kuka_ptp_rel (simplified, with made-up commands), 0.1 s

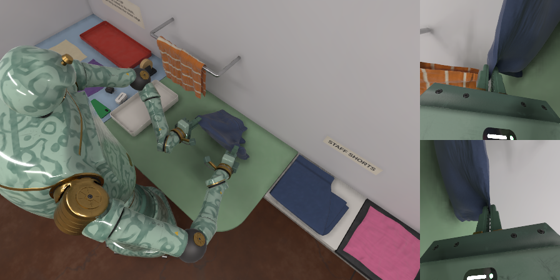R joints 52 37 -88 81 -70 -19 -126, 574 -97 154, 75 61 -25, 20 15 97, 4. L joints 63 12 -117 91 45 -137 88, 488 113 156, 89 39 -25, -22 -10 -97, 8. Torso joints 443. Base. Camera 250 -526 1129, 21 46 -86, 90 -43 -1

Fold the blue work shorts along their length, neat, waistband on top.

R: PTP_REL {A1 1.79, A2 1.64, A3 -3.93, A4 2.72, A5 6.44, A6 -1.82, A7 -3.63}
R: GRIP(4.0)
L: PTP_REL {A1 -1.38, A2 -0.19, A3 0.80, A4 1.20, A5 1.44, A6 -1.76, A7 1.01}
L: GRIP(4.3)
